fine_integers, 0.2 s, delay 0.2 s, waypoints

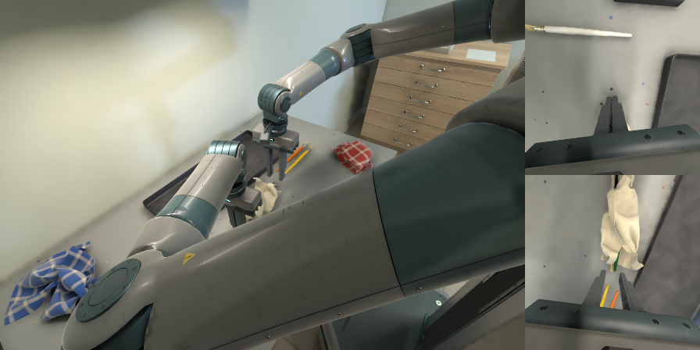R 555 37 822, 0 0 -100, 99 16 0, 31. L 518 262 797, 0 0 -100, 98 21 0, 3. Base. Camera 194 531 1378, 48 -56 -67, -79 -61 -5
55476,3719,82216,-20397,-23876,-12,3145,51789,26167,79658,-19767,-24406,-39,256,0,0,0

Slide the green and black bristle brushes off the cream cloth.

55543,4315,79405,-20269,-24010,49,2645,51742,26176,79652,-19720,-24438,0,27,3,-23,-6
